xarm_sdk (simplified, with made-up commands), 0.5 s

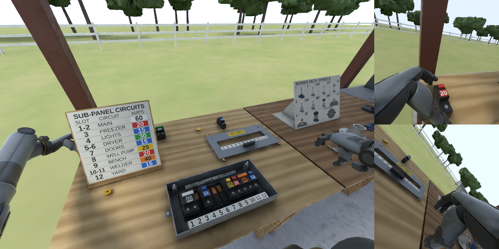R 301 -658 149, 17 -30 -94, 95 -22 24, 69, tips 17 4 123, 27 89 125, 6 89 125, -13 40 67. L 759 328 45, 2 -71 -70, -100 -2 -1, 96, tips 16 10 123, 29 -103 125, 6 -104 124, -13 -40 67. Base. Camera 133 -26 559, 76 -24 -61, -30 -95 0
right.set_servo_cartesian([300.9, -658.1, 149.4, 165.9, 14.1, 73.5])
right.set_gripper_position(609)
right.move_thumb(17.0, 3.8, 123.3)
right.move_index(27.4, 88.9, 125.0)
right.move_middle(5.6, 89.3, 124.7)
right.move_ring(-13.1, 40.2, 66.5)
left.set_servo_cartesian([758.5, 328.2, 44.8, -179.0, -45.5, -89.5])
left.set_gripper_position(850)
left.move_thumb(16.3, 10.5, 122.6)
left.move_index(28.7, -102.8, 124.6)
left.move_middle(5.6, -103.9, 124.5)
left.move_ring(-13.1, -40.4, 66.6)
base.move(0.0, 0.0, 0.0)

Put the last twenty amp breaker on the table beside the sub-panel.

right.set_servo_cartesian([300.9, -658.0, 149.4, 165.9, 14.1, 73.5])
right.move_thumb(17.0, 3.9, 123.3)
right.move_index(27.2, 88.7, 124.9)
right.move_ring(-13.2, 40.3, 66.3)
left.set_servo_cartesian([757.8, 323.6, 39.6, -179.1, -45.4, -89.4])
left.move_thumb(16.4, 10.4, 122.7)
left.move_index(28.5, -103.0, 124.6)
left.move_middle(5.6, -104.1, 124.5)
left.move_ring(-13.0, -40.4, 65.8)
base.move(-0.1, 0.0, 0.0)
